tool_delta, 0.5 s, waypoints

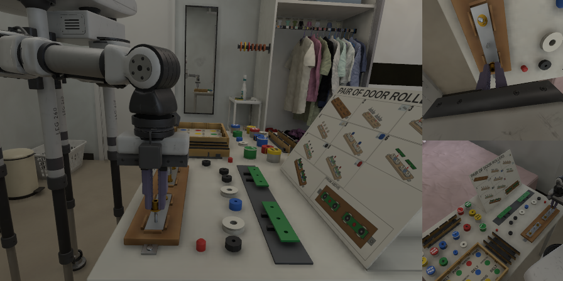R -89 215 394, 0 100 1, 100 0 4, 11. Base. Camera 274, 1 25 97, 100 -4 0

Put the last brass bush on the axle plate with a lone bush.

R500500513500500500489 B500500500
